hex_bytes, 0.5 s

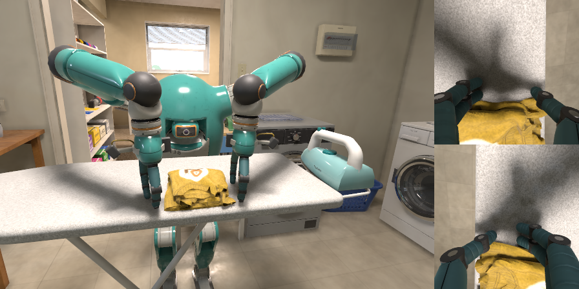R -137 267 495, 4 100 2, -40 0 92, 30, tips 0 -24 145, 12 23 146, -12 23 147. L 61 266 553, -5 100 -1, 2 -1 -100, 76, tips 0 47 145, 12 -46 147, -12 -46 147. Camera 1165, 1 28 96, 100 -2 0

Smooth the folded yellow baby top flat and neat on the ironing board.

7B87F28257FF80E802C258008008008008008008008008007BC8058238158037E6651800800800800800800800800800
